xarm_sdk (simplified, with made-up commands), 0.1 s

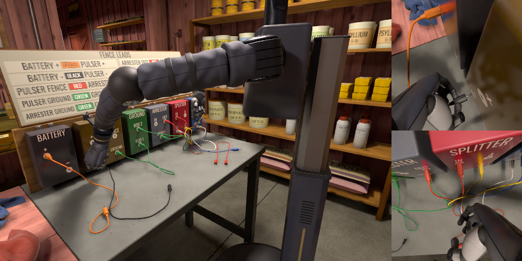R 407 -189 194, -27 83 -48, 29 -41 -87, 16, tips 17 25 106, 17 69 108, 7 43 74, -10 41 66, -22 39 59. L 673 194 59, 18 -56 -81, -28 -82 50, 2, tips 18 -34 106, 18 -57 108, 6 -45 62, -10 -43 55, -22 -43 50. Base. Camera 14 823 471, 34 -89 -31, -94 -35 -2
right.set_servo_cartesian([407.5, -189.3, 193.6, -119.2, -7.4, 22.1])
right.set_gripper_position(146)
right.move_thumb(16.6, 24.7, 106.3)
right.move_index(17.0, 69.3, 107.5)
right.move_middle(6.5, 43.0, 74.4)
right.move_ring(-9.6, 40.6, 66.4)
right.move_little(-21.5, 39.4, 59.1)
left.set_servo_cartesian([673.0, 193.7, 59.1, 148.1, -17.7, -8.5])
left.set_gripper_position(21)
left.move_thumb(18.4, -33.6, 106.5)
left.move_index(18.3, -56.8, 108.2)
left.move_middle(6.4, -45.2, 61.8)
left.move_ring(-9.8, -43.4, 55.3)
left.move_little(-22.2, -42.6, 50.0)
base.move(0.0, 0.0, 0.0)

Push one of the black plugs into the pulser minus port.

right.set_servo_cartesian([407.4, -189.3, 193.7, -119.2, -7.4, 22.1])
right.set_gripper_position(151)
right.move_thumb(16.7, 24.7, 106.2)
right.move_index(17.3, 69.8, 107.5)
right.move_middle(6.5, 43.3, 74.0)
right.move_ring(-9.6, 40.5, 65.8)
right.move_little(-21.1, 39.3, 58.9)
left.set_servo_cartesian([679.6, 190.7, 58.9, 148.0, -17.3, -8.9])
left.set_gripper_position(0)
left.move_thumb(19.2, -42.4, 102.8)
left.move_index(20.0, -46.7, 102.6)
left.move_middle(6.4, -45.2, 61.7)
left.move_ring(-9.9, -43.4, 56.0)
left.move_little(-21.8, -42.7, 50.0)
base.move(0.1, 0.0, 0.0)
